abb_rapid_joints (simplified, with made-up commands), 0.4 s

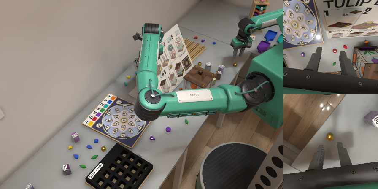R joints 88 56 -98 126 -96 83 -89, 452 -225 81, -1 1 -100, 35 94 0, 30. L joints 117 70 -103 111 -77 99 45, 503 396 262, -1 1 -100, 7 -100 -1, 40. Torso joints 587. Base. Camera -318 1025 1176, 56 -39 -73, -58 -82 -1
T_ROB_R: MoveAbsJ [87.9,55.5,-97.5,126.3,-96.2,82.9,-88.5], v10, fine, tool0;
T_ROB_R: g_MoveTo 29.9;
T_ROB_L: MoveAbsJ [116.6,69.8,-102.6,110.8,-77.2,98.8,45.1], v10, fine, tool0;
T_ROB_L: g_MoveTo 40.1;
Set_torso [587.4];
Set_base [0.0,0.0,0.0];

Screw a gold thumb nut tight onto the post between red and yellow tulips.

T_ROB_R: MoveAbsJ [86.3,55.5,-98.3,126.0,-98.1,81.7,-88.5], v30, fine, tool0;
